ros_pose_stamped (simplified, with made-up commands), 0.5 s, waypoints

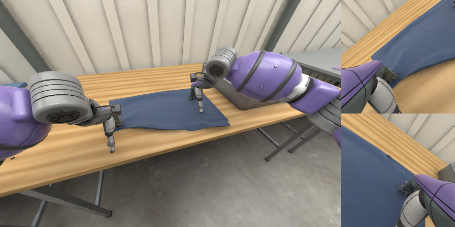R 600 -189 826, -14 -1 -99, 99 6 -14, 96, tips 15 -12 123, 21 106 124, 4 106 125, -13 107 122. L 472 139 827, -15 0 -99, -99 -5 15, 96, tips 15 12 123, 21 -105 124, 4 -106 125, -13 -107 122. Base. Head -9 43. Camera 209 -12 1151, 72 -11 -68, -15 -99 0
right_pose: {position: {x: 0.5998, y: -0.1894, z: 0.8259}, orientation: {x: -0.684, y: -0.726, z: 0.052, w: 0.046}}
right_gripper: {position: 0.0960}
right_thumb: {thumb_x: 0.0147, thumb_y: -0.0118, thumb_z: 0.1231}
right_index: {index_x: 0.0211, index_y: 0.1060, index_z: 0.1241}
right_middle: {middle_x: 0.0044, middle_y: 0.1064, middle_z: 0.1252}
right_ring: {ring_x: -0.0126, ring_y: 0.1068, ring_z: 0.1217}
left_pose: {position: {x: 0.4721, y: 0.1389, z: 0.8271}, orientation: {x: 0.722, y: -0.688, z: -0.051, w: 0.052}}
left_gripper: {position: 0.0960}
left_thumb: {thumb_x: 0.0147, thumb_y: 0.0124, thumb_z: 0.1228}
left_index: {index_x: 0.0211, index_y: -0.1051, index_z: 0.1244}
left_middle: {middle_x: 0.0041, middle_y: -0.1065, middle_z: 0.1251}
left_ring: {ring_x: -0.0127, ring_y: -0.1073, ring_z: 0.1217}
base: {forward: 0.0000, left: 0.0000, turn_left: 0.000}
head: {pan: -0.151, tilt: 0.752}

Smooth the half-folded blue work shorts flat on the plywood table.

right_pose: {position: {x: 0.5997, y: -0.1897, z: 0.8501}, orientation: {x: -0.680, y: -0.729, z: 0.057, w: 0.053}}
right_gripper: {position: 0.0899}
right_thumb: {thumb_x: 0.0147, thumb_y: -0.0046, thumb_z: 0.1244}
right_index: {index_x: 0.0210, index_y: 0.0970, index_z: 0.1258}
right_middle: {middle_x: 0.0036, middle_y: 0.1010, middle_z: 0.1252}
right_ring: {ring_x: -0.0125, ring_y: 0.1015, ring_z: 0.1217}
left_pose: {position: {x: 0.4712, y: 0.1391, z: 0.8522}, orientation: {x: 0.721, y: -0.689, z: -0.053, w: 0.057}}
left_gripper: {position: 0.0898}
left_thumb: {thumb_x: 0.0148, thumb_y: 0.0050, thumb_z: 0.1241}
left_index: {index_x: 0.0211, index_y: -0.1014, index_z: 0.1247}
left_middle: {middle_x: 0.0041, middle_y: -0.0998, middle_z: 0.1250}
left_ring: {ring_x: -0.0126, ring_y: -0.1029, ring_z: 0.1218}
base: {forward: 0.0006, left: -0.0003, turn_left: 0.000}
head: {pan: -0.154, tilt: 0.752}
